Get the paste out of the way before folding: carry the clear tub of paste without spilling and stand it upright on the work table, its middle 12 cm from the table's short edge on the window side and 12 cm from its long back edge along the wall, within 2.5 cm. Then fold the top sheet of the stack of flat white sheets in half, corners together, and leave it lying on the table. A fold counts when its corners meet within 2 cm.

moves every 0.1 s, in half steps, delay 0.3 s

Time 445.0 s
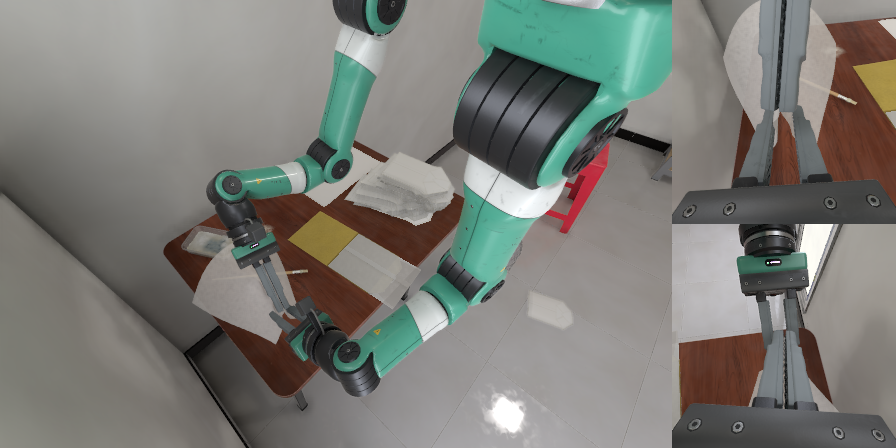C550 R473645318538570439415500447002e495611391 L467658324438550561570500571019e555613318

L500500500500500500495
hold
hold
hold
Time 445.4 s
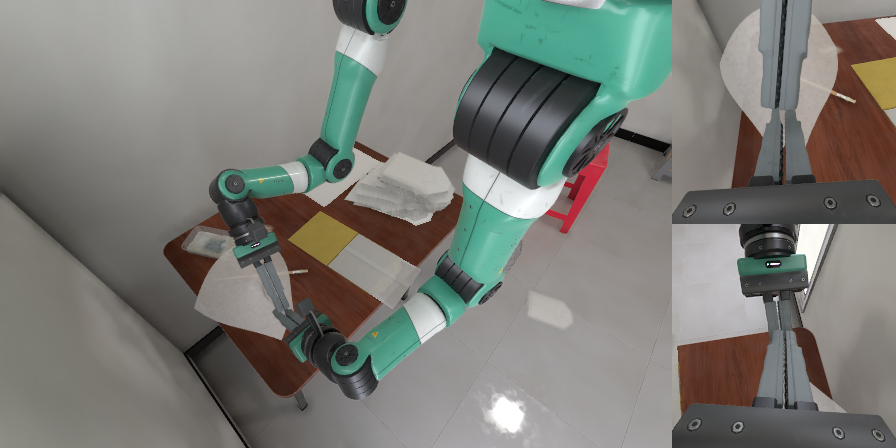C550 R473645317537570438414500449002e496611392 L467658324439550562571500570002e554614317

hold
hold
hold
hold
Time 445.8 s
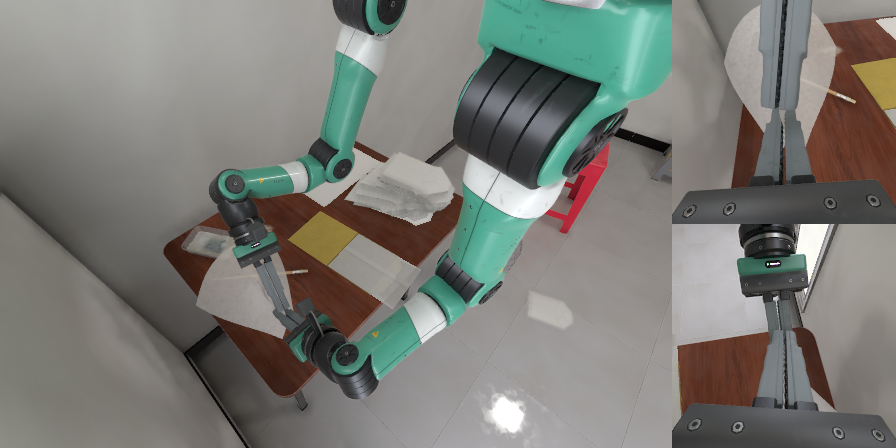C550 R473645317537570438414500448002e496611392 L467658324439550562571500571002e554613318

hold
hold
hold
hold
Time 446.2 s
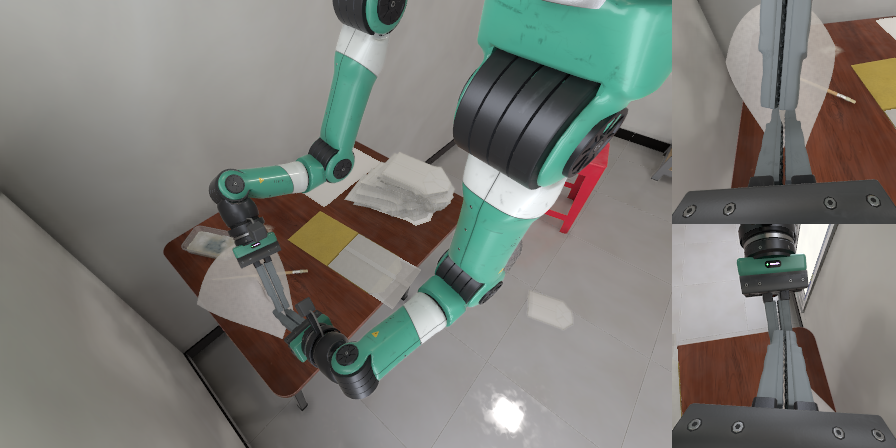C550 R473645317537570438414500448002e496611392 L467658324439550561571500571002e554613318

hold
R500500500500502500524
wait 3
R500500500500498500512
R497500503500494500500
R494500509500488500527
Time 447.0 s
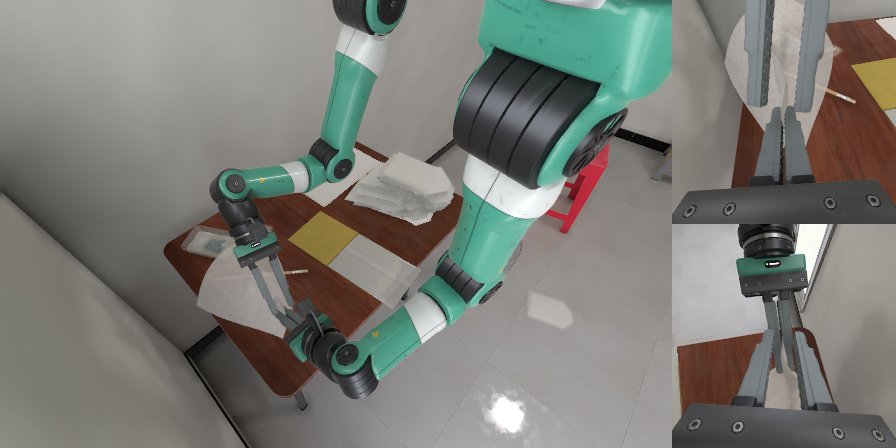C550 R473645317536570438414500449026e497611392 L467658324439550561571500571002e554613318

R486502515500478500500
R477506523500470500517
R469514533500468500500
R462520542500472500500
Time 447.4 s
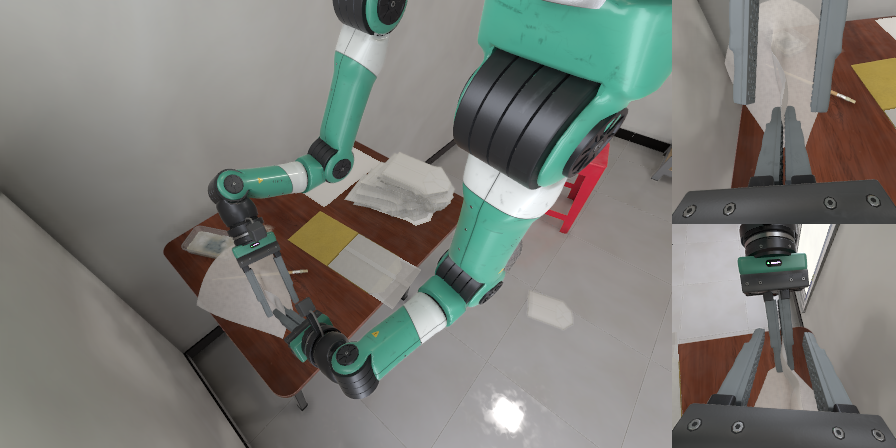C550 R473645318538570439415500447052e496611391 L467658324439550561571500571002e554613318

R465522538500478500500
R473518530500484500500
R485510517
hold
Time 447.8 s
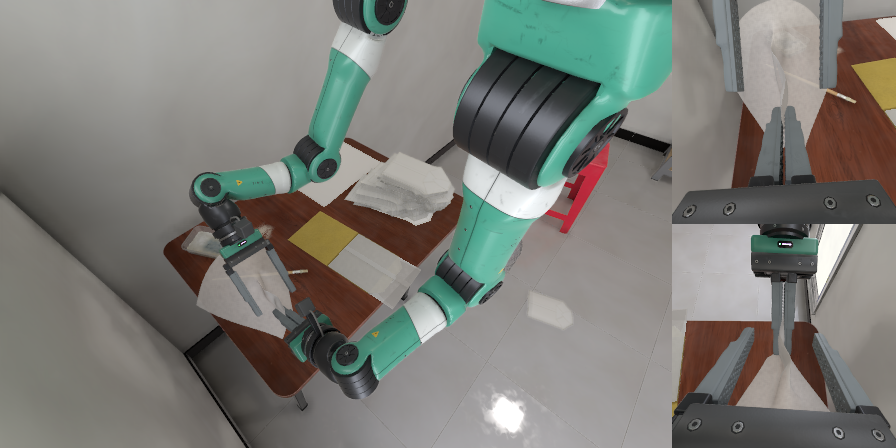C550 R468647323548569446425500433069e488608389 L467658323439550561571500571002e554613318

hold
hold
R498500499502500501460
R495500503500500500460
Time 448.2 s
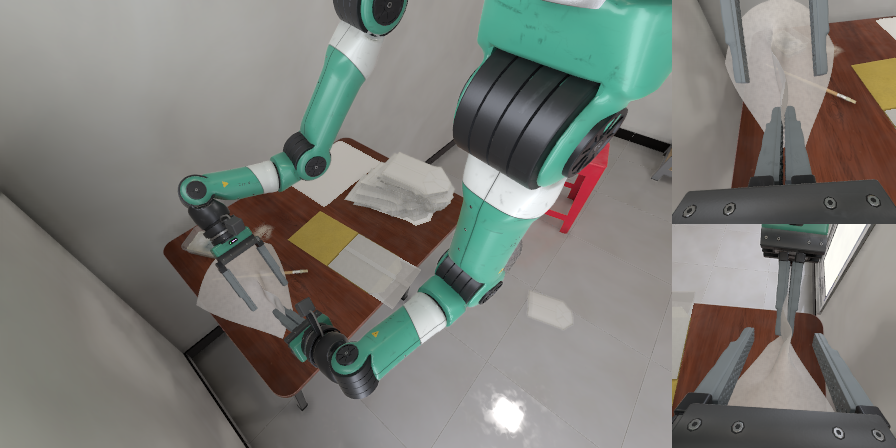C550 R465649327552569450430500428069e483606388 L467658324439550561571500571002e554613318

R491500504500500500460
R491500504500500500460
R495500503500500500460
R498500499500500500470
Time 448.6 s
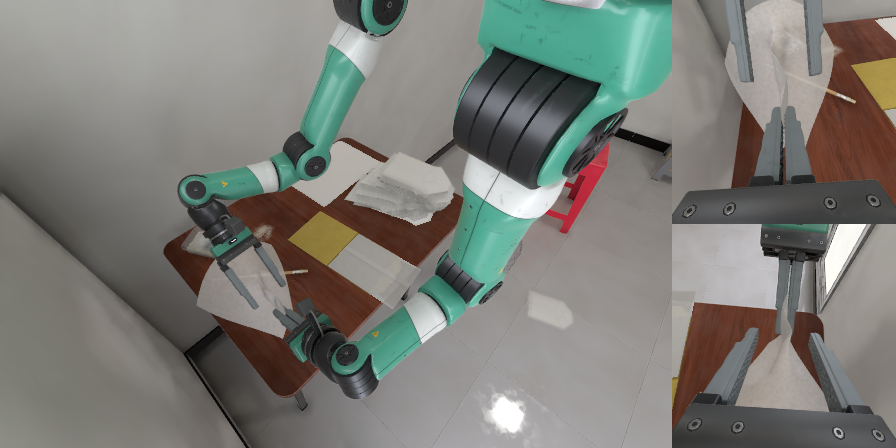C550 R464649327552569450430500428052e483605388 L467658324439550561571500571002e554613318

hold
hold
hold
hold
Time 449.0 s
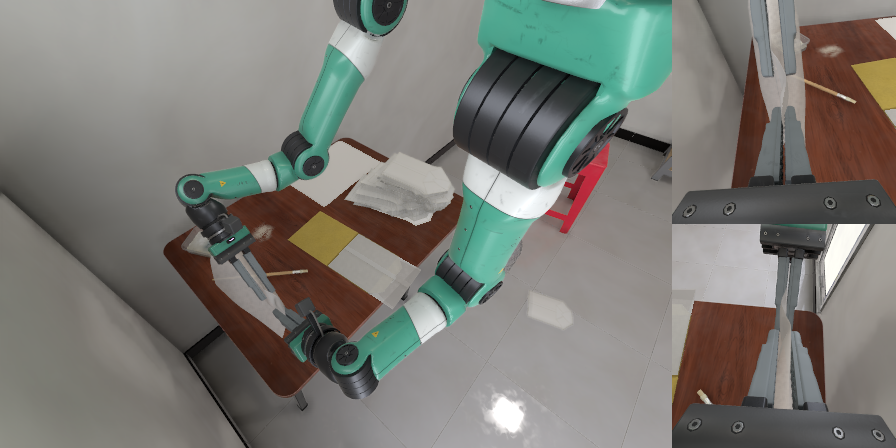C550 R463649327552569450430500428005e482605388 L467658324439550561571500571002e554613318

hold
hold
hold
hold
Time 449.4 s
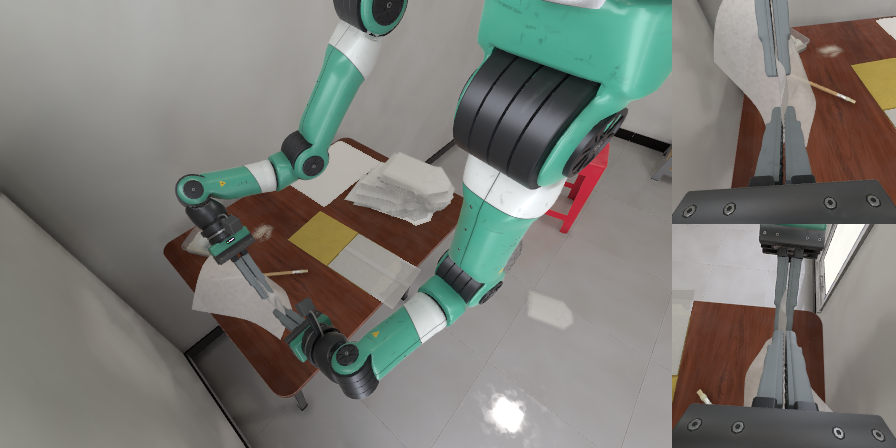C550 R463649327551569450430500428002e482605388 L467658324439550562571500571002e554613318

hold
hold
hold
hold
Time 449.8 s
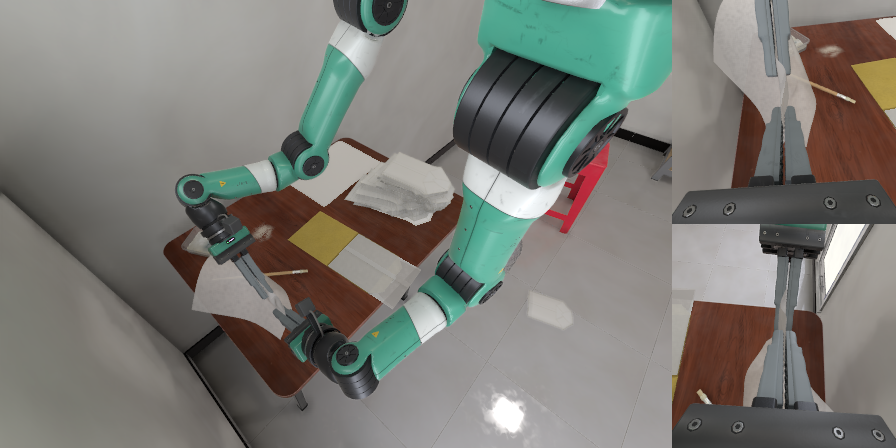C550 R463649327551569450430500428002e482605388 L467658324439550562571500571002e554613318

hold
hold
hold
hold
R500500500500500500524
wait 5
R499500502500500500533
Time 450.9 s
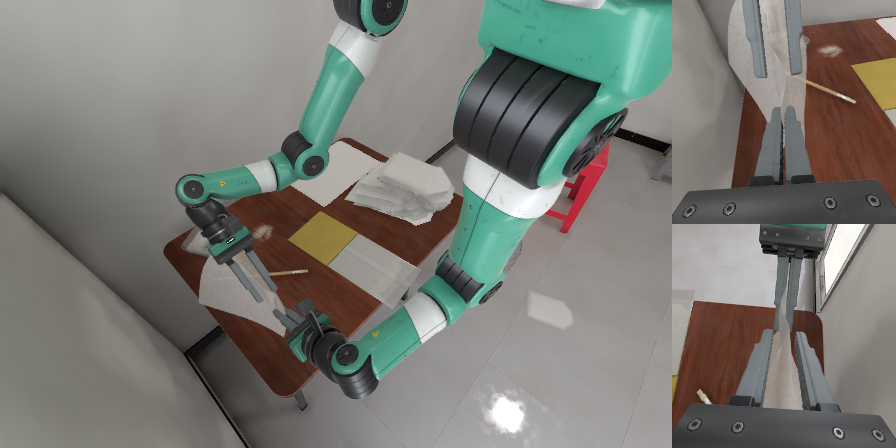C550 R463649327551570450430500428026e482605388 L467658324439550561571500571002e554613318

R492498508
R481498518500500500538
R465498530
R454498540500498500500
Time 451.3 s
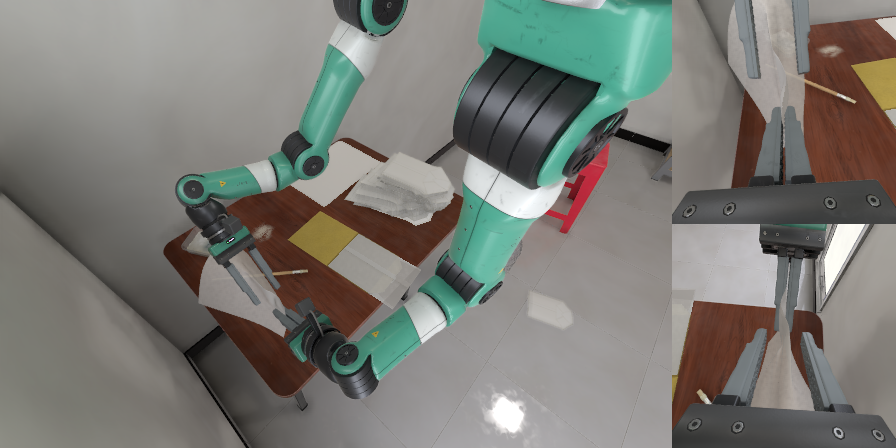C550 R463649327552569450430500428047e482605388 L467658324439550561571500571002e554613318

R457498538
R465498530500496500500
R481500518
R492500508
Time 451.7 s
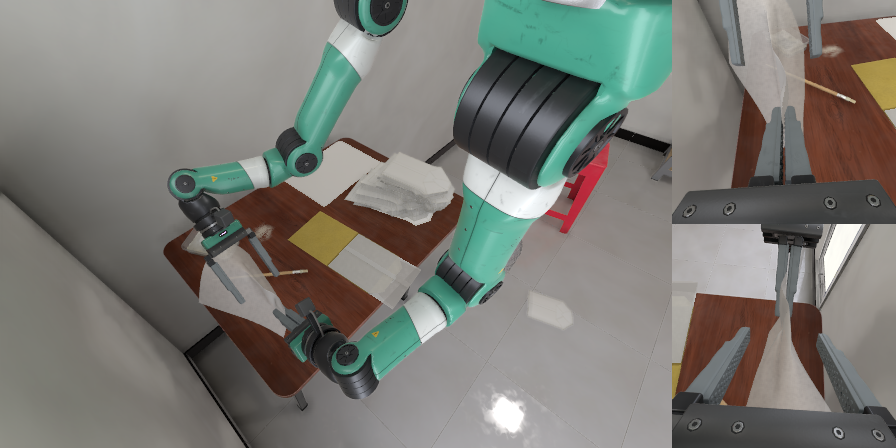C550 R458649332552569450431500428078e479604389 L467658324439550561571500571002e554613318

hold
hold
R500500500500502500460
R498496501500504500460
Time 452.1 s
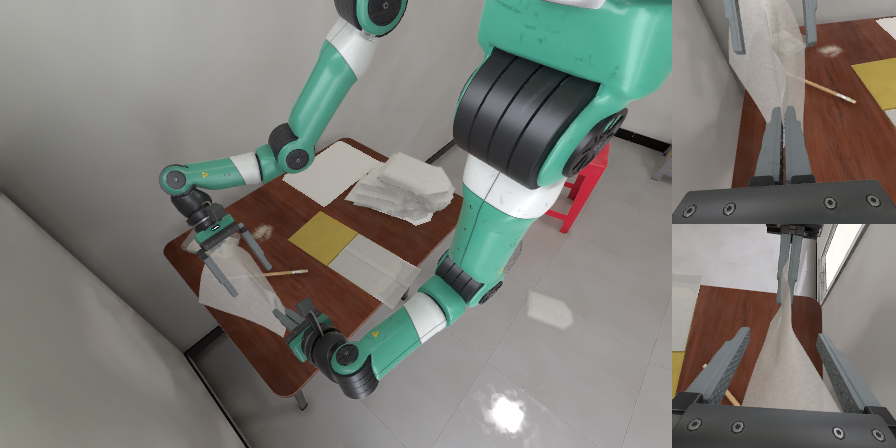C550 R454649335553569451432500427078e475602389 L467658324439550561571500571002e554613318

R497494503500508500460
R497494503500506500460
R498498501500504500460
R500500500500502500462
hold
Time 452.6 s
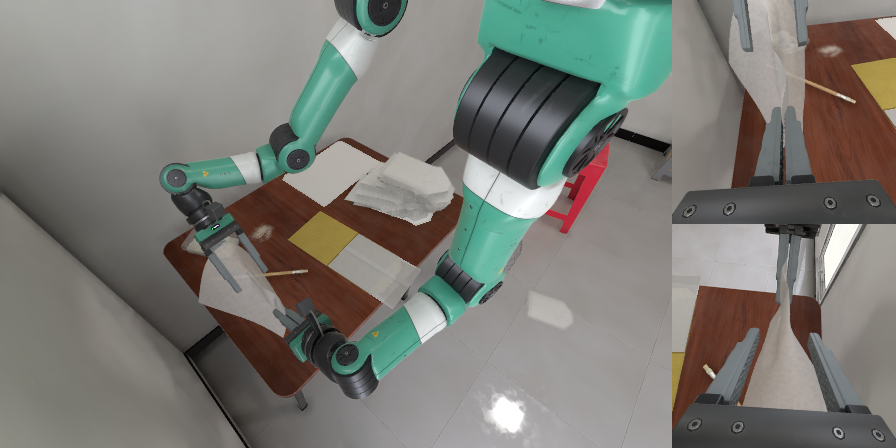C550 R454648335552569450430500428050e476602390 L467658324439550561571500571002e554613318

hold
hold
hold
hold
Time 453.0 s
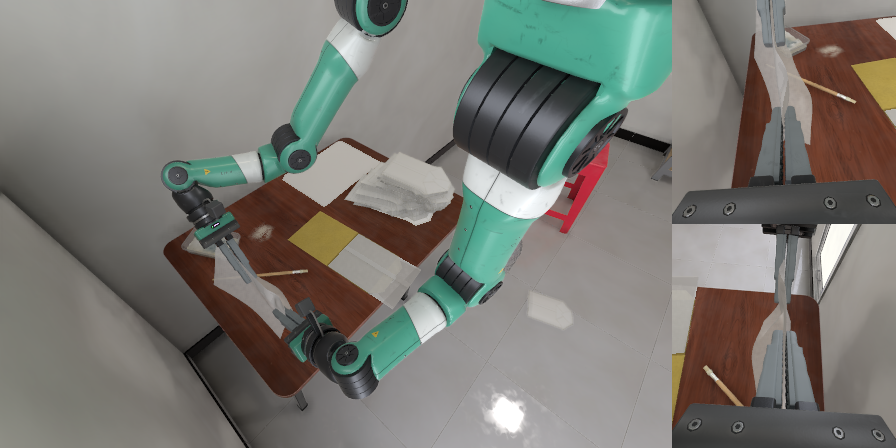C550 R454648336550569449429500430002e477603390 L467658324439550561571500571002e554613318

hold
hold
hold
hold
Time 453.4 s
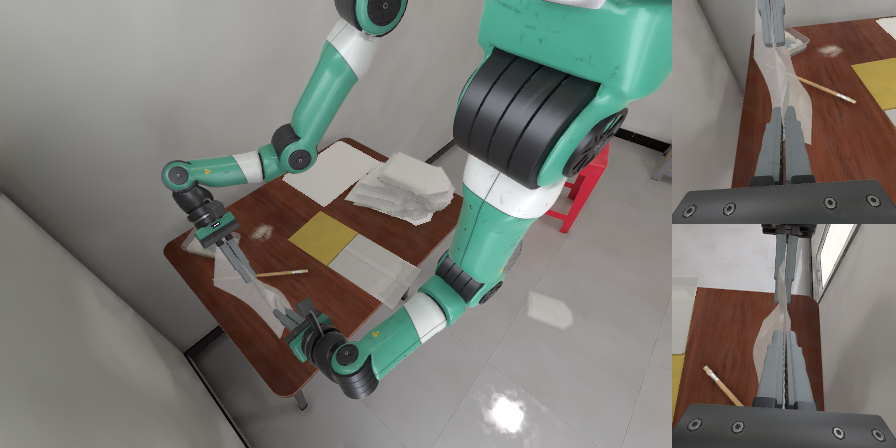C550 R454648336550569448429500430002e477603390 L467658324439550561571500571002e554613318

hold
R500500500500500500528
hold
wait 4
R498498501500500500506
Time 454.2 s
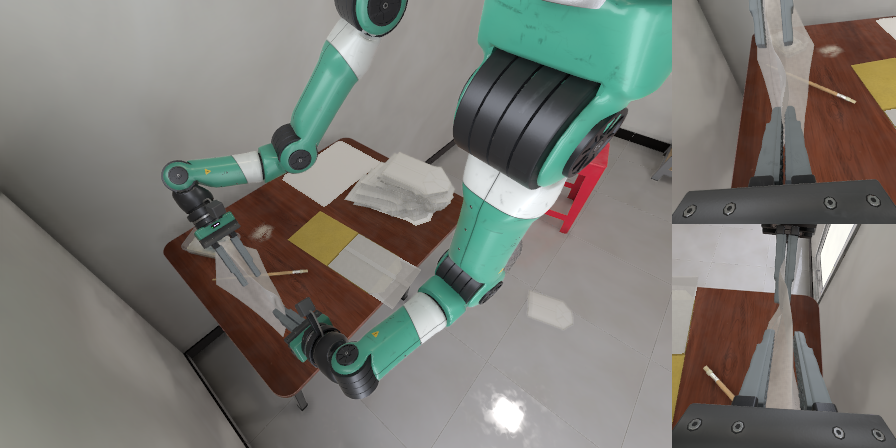C550 R454648336550569448429500430028e477603390 L467658324439550561571500571002e554613318

R492496506499500498500
R482490512497502497514
R472484521495506495500
R464480528493508494507
